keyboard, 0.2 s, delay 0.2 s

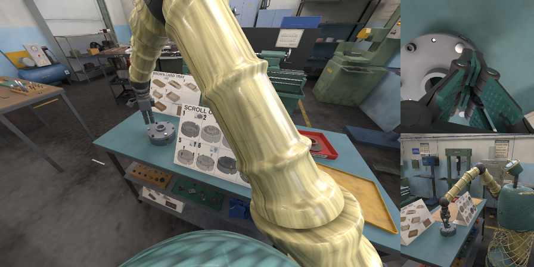R -292 439 636, -3 100 0, -30 -1 95, 0. Base. Head -20 40. Camera 554, 0 64 77, 100 0 0

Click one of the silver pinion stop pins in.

> a1 f12 s1
